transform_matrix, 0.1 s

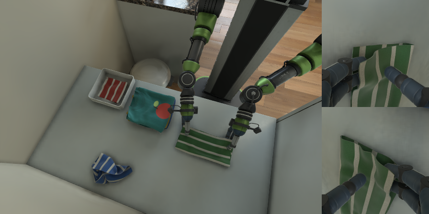R 493 -120 32, 47 25 -85, -77 -34 -53, 23, tips 0 -21 145, 12 19 146, -12 19 147. L 471 82 32, 54 5 -84, 84 7 54, 23, tips 0 21 146, 12 -20 147, -12 -19 146. Base. Camera 709 -109 831, -32 -20 -93, -43 90 -5
right matrix: 0.422 -0.775 0.471 0.493 -0.906 -0.344 0.245 -0.120 -0.028 -0.531 -0.847 0.032; gripper: 0.023; thumb: 0.000 -0.021 0.145; index: 0.012 0.019 0.146; middle: -0.012 0.019 0.147
left matrix: -0.086 0.836 0.543 0.471 0.996 0.072 0.046 0.082 -0.001 0.544 -0.839 0.032; gripper: 0.023; thumb: 0.000 0.021 0.146; index: 0.012 -0.020 0.147; middle: -0.012 -0.019 0.146
base: 0.000 0.000 0.000

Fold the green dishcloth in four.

right matrix: 0.422 -0.774 0.471 0.475 -0.906 -0.344 0.245 -0.123 -0.028 -0.531 -0.847 0.035; gripper: 0.029; thumb: 0.000 -0.023 0.145; index: 0.012 0.023 0.146; middle: -0.012 0.023 0.147
left matrix: -0.085 0.836 0.542 0.460 0.996 0.072 0.046 0.082 -0.001 0.544 -0.839 0.034; gripper: 0.029; thumb: 0.000 0.023 0.146; index: 0.012 -0.022 0.147; middle: -0.012 -0.023 0.146
